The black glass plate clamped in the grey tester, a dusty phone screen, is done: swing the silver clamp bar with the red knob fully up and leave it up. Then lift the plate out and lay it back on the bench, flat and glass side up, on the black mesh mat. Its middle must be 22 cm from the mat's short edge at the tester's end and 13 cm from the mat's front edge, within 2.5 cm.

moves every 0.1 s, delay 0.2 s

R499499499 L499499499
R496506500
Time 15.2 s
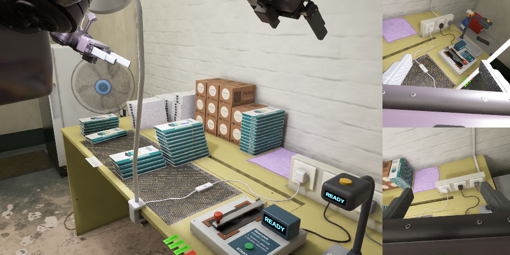C519 R557501415562554556557518420110e490457305 L446527486589541479486482403110e318523475

R493517500
R488531501498500501500
R485542502496499502493
R483549502495499502500
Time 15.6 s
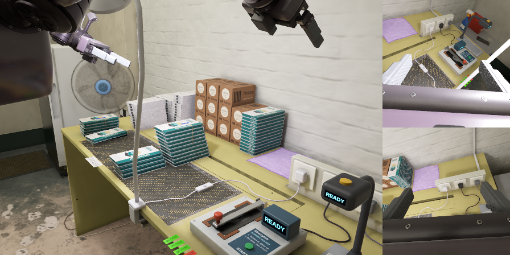C519 R553512416562556555557517419110e491458306 L446527486589541479486482403110e319523475

R482550502495499503484
R481550502495499503500
R482549501495499503475
R481550501495499503500
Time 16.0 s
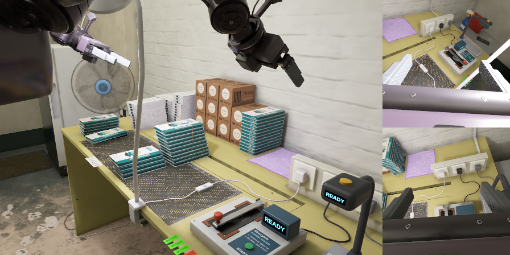C519 R547531417559562552557513419099e498460310 L446527486589541479486482403110e319523475

R482550502495499503490
R482549502495499503500
R482549502494499503490
R482550501494499503500
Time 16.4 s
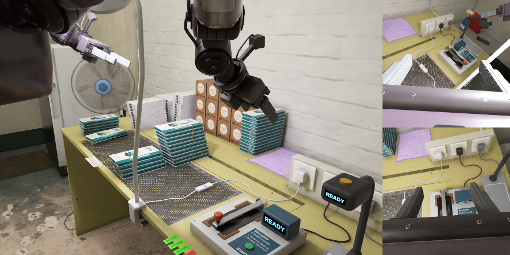C519 R539557418555570547558509419068e508468317 L446527486589541479486482403110e319523475

R482550501495499503491
R482549501495499503500
R483549502495499503494
R483550502495499503500
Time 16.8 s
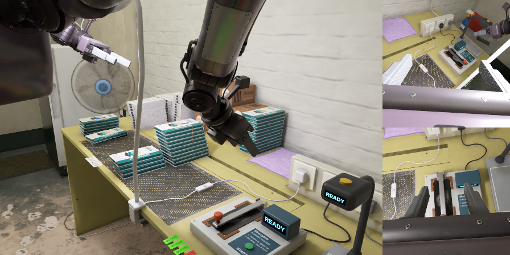C519 R531579419551576541559505419050e516482324 L446527486589541479486482403110e319523475

R483550501494499503500
R483548501495499502500
R484546502497499502500
R487538501498499501500
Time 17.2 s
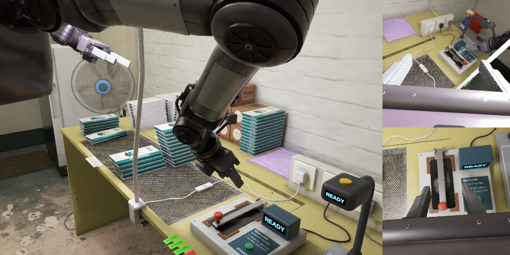C519 R525599420547580536560501420050e519500331 L446527486589541479486482403110e319523475

R491527500
R494515500
R497505500
hold
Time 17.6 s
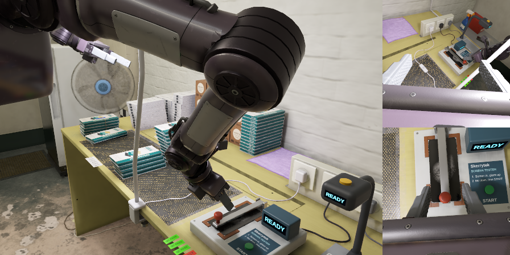C519 R521612421546581535560500420050e518510334 L446527486589541479486482403110e319523475

hold
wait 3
R499498499
hold
hold
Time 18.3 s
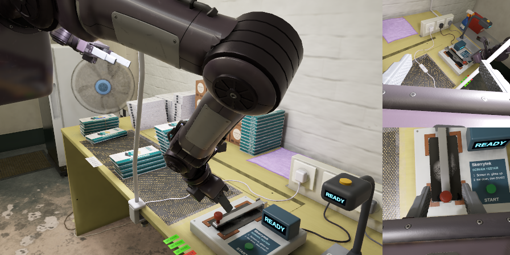C519 R521612421546581535560500420050e518510334 L446527486589541479486482403110e319523475

R499500500500500500495
R498506500
R498512500500500500485e500508507
R498518500
R499519501500500500485
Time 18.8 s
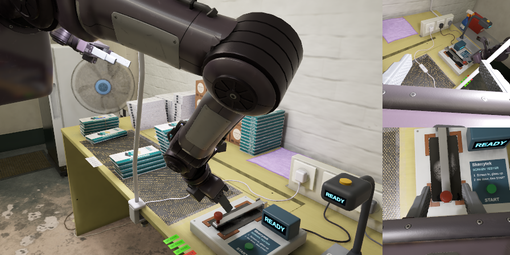C519 R520615421546582535560500420048e517512335 L446527486589541479486482403110e319523475

R498517499
R499511499
R499505499
hold
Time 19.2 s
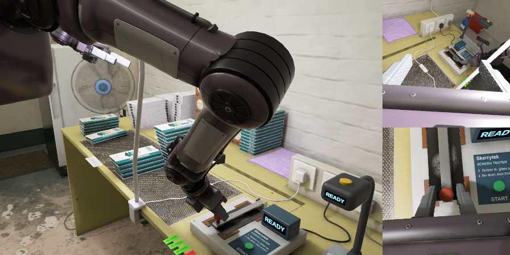C519 R520622421546582535560500420033e516517338 L446527486589541479486482403110e319523475

hold
R499499500500500500488
hold
hold
R499499499
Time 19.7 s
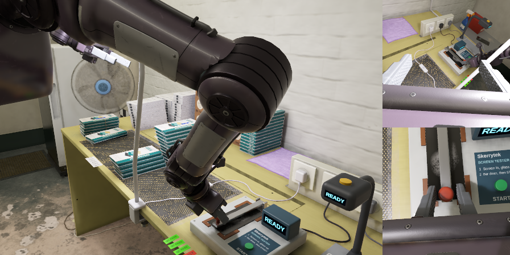C519 R520623421546582535560500420033e516517338 L446527486589541479486482403110e319523475

hold
hold
R499498499
R500491500
R501482501
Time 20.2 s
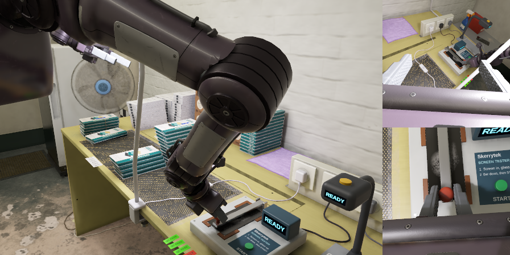C519 R521622421546582535560500420024e516517338 L446527486589541479486482403110e319523475

R504472503500500500500
R508464506499500501500
R513460509
R516459513500500500500
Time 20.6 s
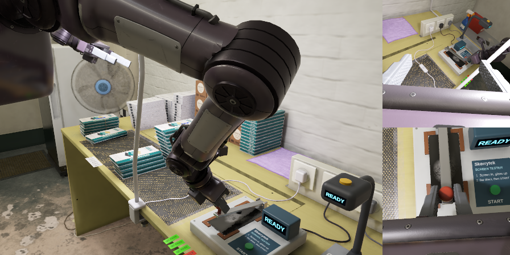C519 R523609423544583534560500420024e518510336 L446527486589541479486482403110e318523475

R520462516500500501500
R523465518
R527469520500500500500
R529473522499500501500
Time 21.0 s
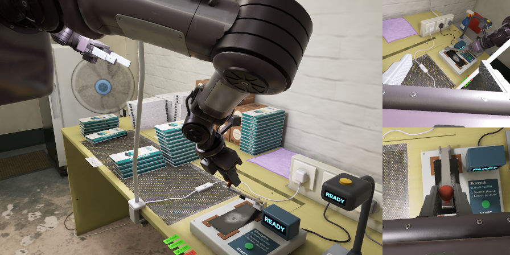C519 R533593431543584533561500420024e520505336 L446527486589541479486482403110e318523475

R532478524
R534482525 L499500500
R534488525500500501500
R535492526499501501500
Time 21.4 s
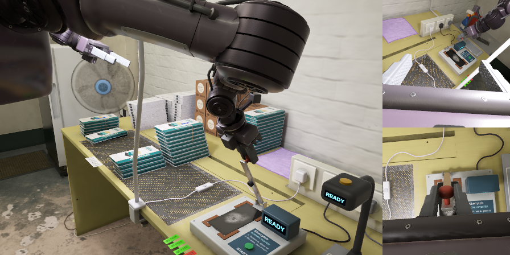C519 R547584441542585532561500421024e521507343 L446527486589541479486482403110e318523475

R536498526
R534502525500500500500
R529506521500500500500
R524508518500500500500
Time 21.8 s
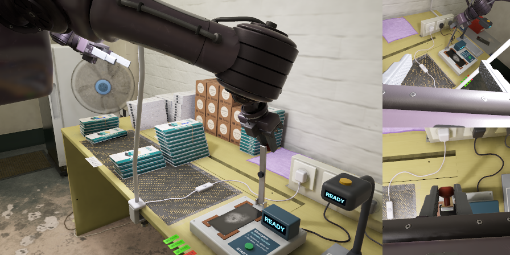C519 R561584452541586531560500420024e522513356 L446527487589541479486482403110e318523475

R517507512500500500500
R511505508
R505502503
R501500500
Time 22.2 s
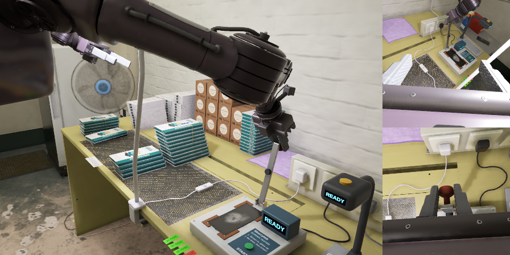C519 R570587459540586530560500420024e522515364 L446527486589541479486482403110e318523475

R499499499500500500500
hold
hold
R499500499500500500515
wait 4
